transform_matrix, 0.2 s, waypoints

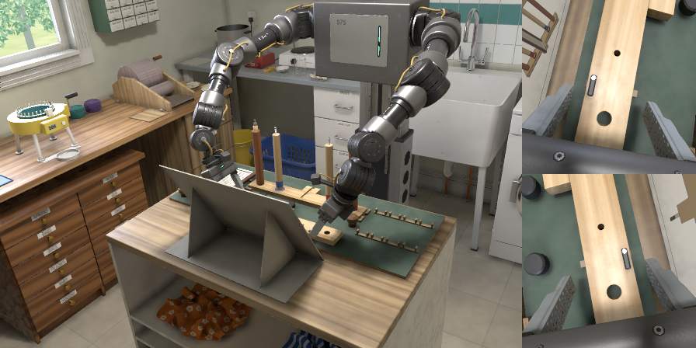R 671 -162 58, -1 50 -87, 100 2 0, 80. L 667 160 58, 0 -50 -87, -100 -1 0, 80. Base. Camera 1664 754 826, -69 -56 -46, -59 80 -8
right matrix: -0.011 1.000 -0.011 0.671 0.868 0.015 0.497 -0.162 0.497 -0.004 -0.868 0.058; gripper: 0.080
left matrix: 0.011 -1.000 0.002 0.667 -0.868 -0.011 -0.496 0.160 0.496 0.004 -0.868 0.058; gripper: 0.080
base: 0.000 0.000 0.000

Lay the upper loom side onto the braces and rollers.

right matrix: -0.014 1.000 -0.005 0.671 0.866 0.015 0.499 -0.152 0.499 0.002 -0.867 0.042
left matrix: 0.007 -1.000 0.010 0.667 -0.867 -0.011 -0.499 0.150 0.499 -0.006 -0.867 0.041
